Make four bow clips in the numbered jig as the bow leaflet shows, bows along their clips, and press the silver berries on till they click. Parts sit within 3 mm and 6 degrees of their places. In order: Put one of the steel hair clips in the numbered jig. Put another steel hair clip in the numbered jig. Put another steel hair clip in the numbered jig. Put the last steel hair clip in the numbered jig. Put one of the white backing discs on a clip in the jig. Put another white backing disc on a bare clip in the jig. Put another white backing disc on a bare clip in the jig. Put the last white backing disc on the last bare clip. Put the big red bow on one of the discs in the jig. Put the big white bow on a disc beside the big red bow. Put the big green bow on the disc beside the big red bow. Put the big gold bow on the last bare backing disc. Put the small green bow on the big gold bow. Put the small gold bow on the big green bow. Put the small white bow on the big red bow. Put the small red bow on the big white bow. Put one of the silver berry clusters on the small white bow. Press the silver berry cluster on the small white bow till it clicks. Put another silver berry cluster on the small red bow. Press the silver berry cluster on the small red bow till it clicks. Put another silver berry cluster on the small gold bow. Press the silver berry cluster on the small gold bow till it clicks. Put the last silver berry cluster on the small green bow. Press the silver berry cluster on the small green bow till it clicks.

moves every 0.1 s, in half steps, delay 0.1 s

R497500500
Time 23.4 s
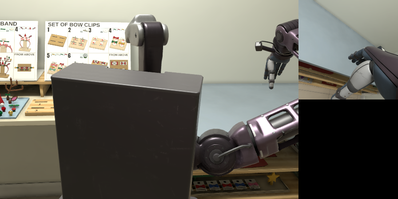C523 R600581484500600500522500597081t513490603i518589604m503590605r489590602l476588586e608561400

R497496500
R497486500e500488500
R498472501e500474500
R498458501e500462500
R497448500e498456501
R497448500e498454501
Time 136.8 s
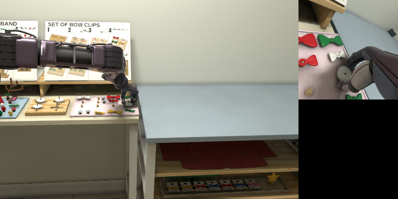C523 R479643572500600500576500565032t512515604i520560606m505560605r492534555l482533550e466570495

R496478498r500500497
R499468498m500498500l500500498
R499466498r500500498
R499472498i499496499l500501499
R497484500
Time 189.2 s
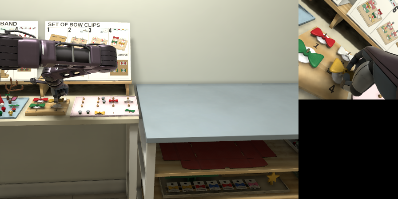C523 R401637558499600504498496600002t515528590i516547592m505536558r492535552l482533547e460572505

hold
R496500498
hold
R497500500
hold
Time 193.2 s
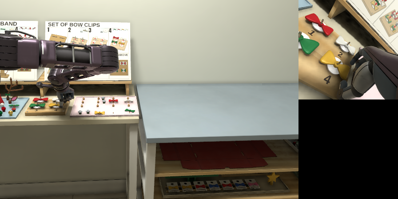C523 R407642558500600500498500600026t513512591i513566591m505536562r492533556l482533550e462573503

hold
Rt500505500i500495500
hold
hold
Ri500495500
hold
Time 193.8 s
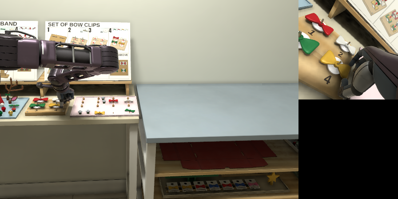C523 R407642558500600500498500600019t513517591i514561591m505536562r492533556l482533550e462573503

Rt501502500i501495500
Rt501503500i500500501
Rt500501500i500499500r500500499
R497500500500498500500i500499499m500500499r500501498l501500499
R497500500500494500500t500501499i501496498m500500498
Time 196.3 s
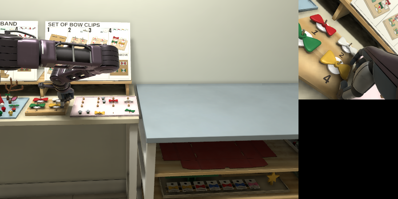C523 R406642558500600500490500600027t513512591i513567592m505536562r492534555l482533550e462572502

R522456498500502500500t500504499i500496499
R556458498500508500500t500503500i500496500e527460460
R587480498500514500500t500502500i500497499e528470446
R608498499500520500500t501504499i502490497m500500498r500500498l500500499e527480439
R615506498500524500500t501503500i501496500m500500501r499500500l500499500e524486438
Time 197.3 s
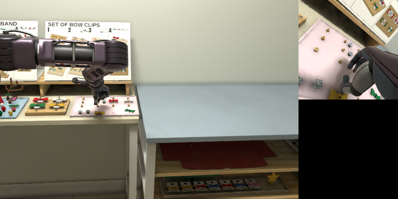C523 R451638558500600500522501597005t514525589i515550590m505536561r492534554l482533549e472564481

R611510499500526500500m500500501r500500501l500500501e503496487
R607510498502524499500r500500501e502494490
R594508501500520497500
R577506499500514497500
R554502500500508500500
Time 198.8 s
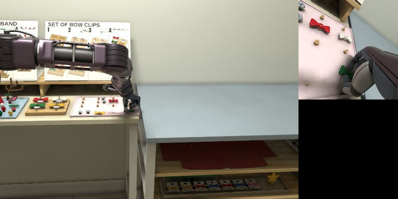C523 R480646558500600500543500590010t514523590i514555591m505536562r492534556l482533550e471566481

hold
hold
Rt500505500i500495500
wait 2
Ri500495500
hold
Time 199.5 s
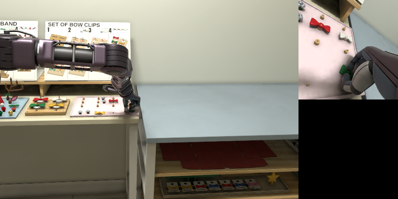C523 R480647559500600500543500590003t514528590i515551592m505536562r492534556l482533550e471566481

Rt500496500i500495500
Rt500498500i500499500
Rt500501499i500498499m500500499r500500499l501500499
R499492498m500500498r500500498l500500498
R499482498t500503499i500498499m500500498r500500497
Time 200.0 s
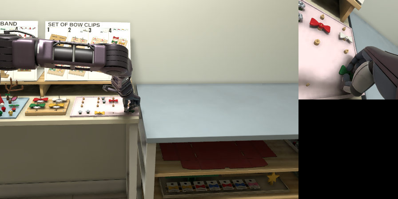C523 R480647559500600500543500590002t514527590i515547592m505536562r492534555l482533550e471566481

R499474498m500500498l500500498
R497472500m500500498r500501498
R497478500
R497486500
hold
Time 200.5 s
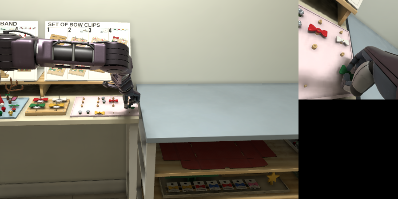C523 R480641558500600500543499590002t514527590i515547592m505536559r492534552l482533547e472564479

hold
hold
R474496500500498500500
R449494501500494500500
R419490499502488499500e500498500
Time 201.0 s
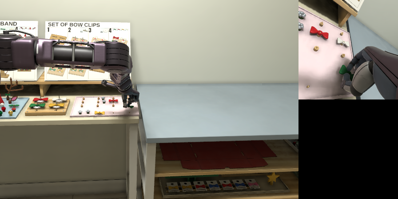C523 R476641558500600500541500591002t514527590i515547592m505536559r492535552l482533547e472564479

R403488499502484499500e500498503
R391486499502482499500e499498506
R389486498502480499500e497504513
R388486499502478499500e495506519
R388488499502476499500e495504525
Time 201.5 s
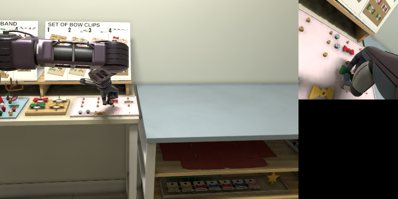C523 R450637558502600502526498596002t514527590i515547592m505536559r492535552l482533547e472564481

R389488498502476499500e493502532
R391486499503476500500
R388486499503476500500
R388486499502478499500
R391488499502478499500
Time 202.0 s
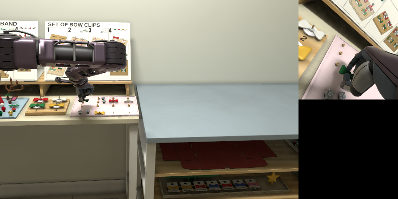C523 R423634558502600504506495600001t514527590i515547592m505536559r492535552l482533547e468566491

R391488499502480499500e471508565
R401488499502484499500e470504564
R413490499502486499500e466506559
R435496499
R455502498501494502500
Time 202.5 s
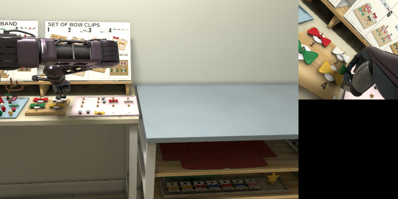C523 R401632557503600506493494600002t514527590i515547592m505536559r492535552l482533547e461568506

R476502499
hold
hold
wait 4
R499512498500496500500
R497522497500492503500
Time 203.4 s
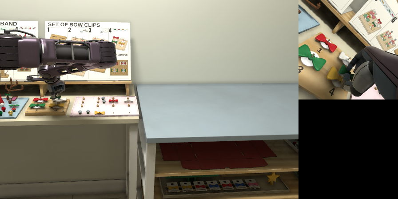C523 R398632557502600506492494599002t514527590i515547592m505536559r492535552l482533547e459570507

R499522498
R500514500
R500508503
R500506503
R498504501
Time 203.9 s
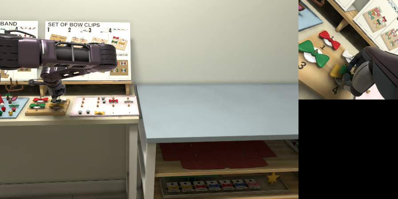C523 R398637558500600506489494599002t514527590i515547592m505536559r492535552l482533547e460572506

R499504498
hold
hold
hold
R497508500501500502500
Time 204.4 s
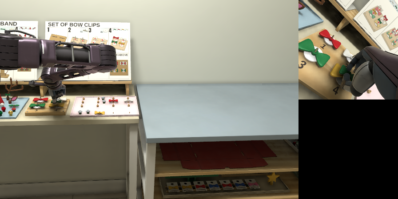C523 R398637557500600506489494599002t514527590i515547592m505536559r492535552l482533547e460572506

R497516500
R499514498
R497506500502500499500
hold
R497500500
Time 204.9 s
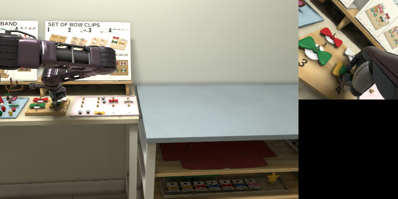C523 R398640558500600507489493599001t514527590i515547592m505536559r492535552l482533547e459574506

hold
Rt500501500
Rt500499500i500499500
Rt500498500i500502500
Rt500495501i499505500
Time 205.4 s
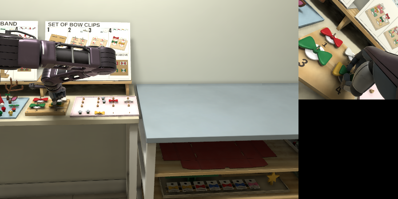C523 R398640558500600507489493599003t514526590i515547592m505536559r492535552l482533547e459574506

Rt500496500
Rt500499500i499506500m500500501r500500501l500500501
Rm500500502r500500502
Ri500502500m500500503
Rr500500502l500500501
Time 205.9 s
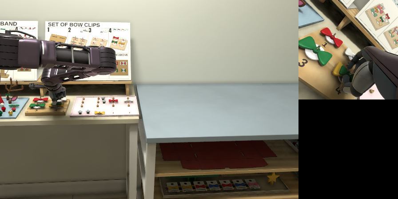C523 R398640558500600507489493599008t514524590i515554592m505536561r492534554l482533549e459574506

Rt501500500l500500501
Rm500500501
Rr500499501
Rl501500501
R502496499
R512480498
R529466494501500502500e524468472
R562474488503500503500e538464443
R591496482504500505500e547474412
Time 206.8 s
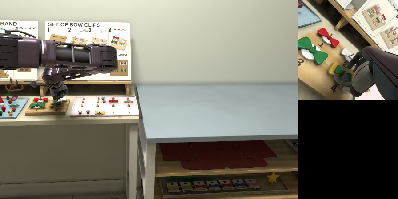C523 R402636557499600508489492599008t515524590i515554592m505536562r492533556l482533550e464569500

R610508479504502505500e546484395
R614512478505502506500e537484394
R616512477505502506500e528480402
R612512478505502506500
R606512480505502506500
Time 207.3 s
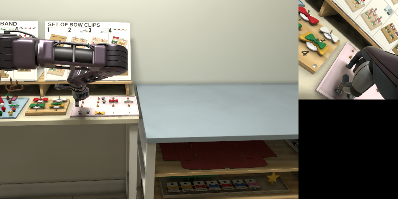C523 R429638552494599512490488599008t515524590i515554592m505536562r492533556l482533550e472565476

R595510484
R577508486504500502500
R556506490
R529504494501500502500
R510500500
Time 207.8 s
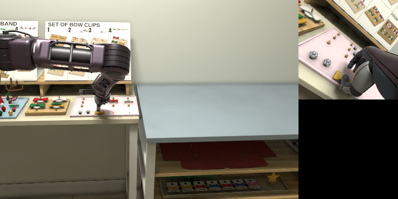C523 R449640549491598515491484598008t515524590i515554592m505536562r492533556l482533550e473563468

hold
hold
hold
R497514500493502498500
R497528500487502497500
R497530500489500499500
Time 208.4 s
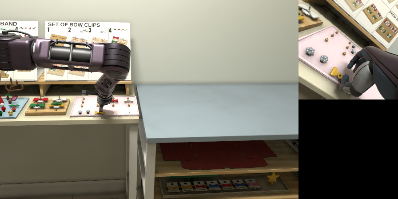C523 R450642549491599513492487599008t515524590i515554592m505536562r492533556l482533550e473563470

R498522501
R497512500
hold
hold
hold
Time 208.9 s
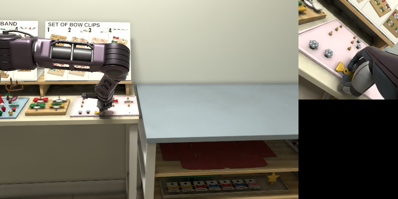C523 R450646549492599509491490599008t515524590i515554592m505536562r492533556l482533550e473564472

Rt500504500i501495500
hold
Rt500504500i500495500
Ri500495500
Ri500495500
Rt500497500i500499499
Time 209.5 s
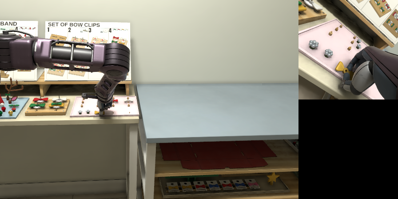C523 R450646549492599509491490599001t515528590i515547592m506536562r492533556l482533550e473564472

Rt500499499i500499498m500500499r500500499l500500499
Rt500500499m500500498r500500498l500500498
R497494500t500503499i500497499
R497482500m500500498r500500498l500500498
R499474498t500502500m500500498r500501498e501492486
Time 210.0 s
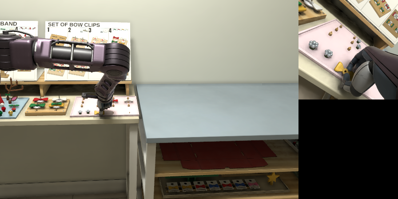C523 R450644549492599509491490599001t515527590i516546591m506536560r492533553l482533548e473563472

R499472498e501492486
R497478500e501494489
hold
hold
hold
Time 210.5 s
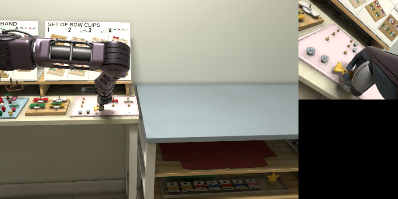C523 R450640549492599509492490599001t515527590i516546591m506536559r492534552l482533547e473562470

hold
R511498517493500495500
R522500533488498489500e495488548
R525506539486498486500e494494552
R517518530488498489500e493508542
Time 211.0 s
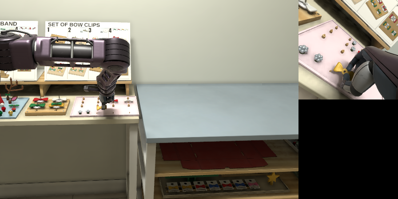C523 R453641554497600503490497599001t515527590i516546591m506536559r492534552l482533547e473560477

R509520514e495514525
R504520505e498516507
R499516498e498520501
R497516500e498518501
Re500508497
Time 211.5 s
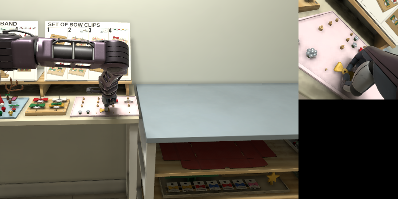C523 R455646556499600500490500599001t515527590i516546591m506536559r492534552l482533547e472564480

hold
hold
R499500498
hold
hold
